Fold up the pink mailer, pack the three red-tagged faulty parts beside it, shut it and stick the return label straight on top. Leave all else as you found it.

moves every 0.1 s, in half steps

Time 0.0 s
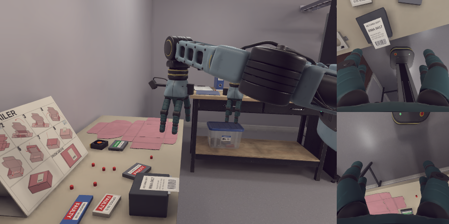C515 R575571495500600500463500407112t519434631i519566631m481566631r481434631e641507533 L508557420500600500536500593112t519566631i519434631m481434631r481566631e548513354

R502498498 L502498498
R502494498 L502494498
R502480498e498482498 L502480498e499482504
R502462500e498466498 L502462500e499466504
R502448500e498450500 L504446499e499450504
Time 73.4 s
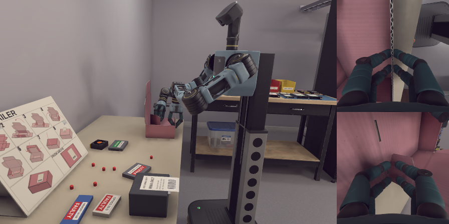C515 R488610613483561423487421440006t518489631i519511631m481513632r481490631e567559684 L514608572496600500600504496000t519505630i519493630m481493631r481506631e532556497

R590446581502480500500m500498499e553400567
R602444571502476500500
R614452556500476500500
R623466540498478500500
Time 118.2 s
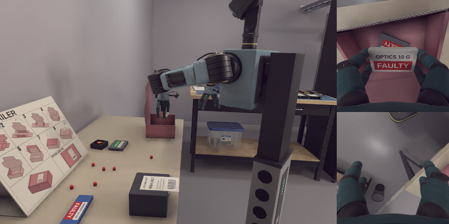C515 R570587609500600500413500451112t519433631i519566631m481566631r481434631e646540611 L496592576500600500480500402085t519551632i519450632m481450633r481551632e493536499

L502536498
L502572502
L502600502
L502602500
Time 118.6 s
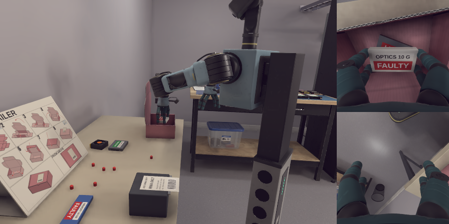C515 R570587609500600500413500451112t519433631i519566631m481566631r481434631e646540611 L496603577500600500480500402085t519551632i519450632m481450633r481551632e495540500

L502582498
L501558496
L501532496
Lt500492501i500513501m500513501r500486501
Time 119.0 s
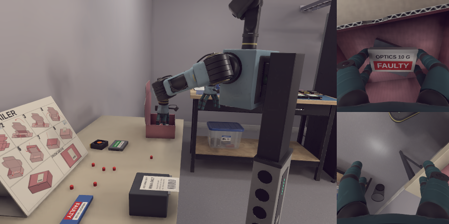C515 R570587609500600500413500451112t519433631i519566631m481566631r481434631e646540611 L496612577500600500480500402085t519551632i519450632m481450633r481551632e498544501

Lt500497500i500504500m500504500r500495500
Lt500501500i500499500m500499500r500501500
Lt500503500i500497500m500497500r500503500
Lt500504501i500497501m500497501r500504501
Lt500503500
Lm500498500
Lm500498500
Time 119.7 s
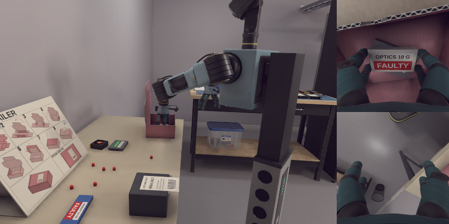C515 R570587609500600500413500451112t519433631i519566631m481566631r481434631e646540611 L496612577500600500480500402094t519555632i519445633m481447633r481556633e498545501

L500496498i500501500m500497500r500499500
L500466498
L501434494500498500500t500502499i500495498m500494498r500504498
L498406478500494498500t500503499i500496498m500497498r500503498e465464478
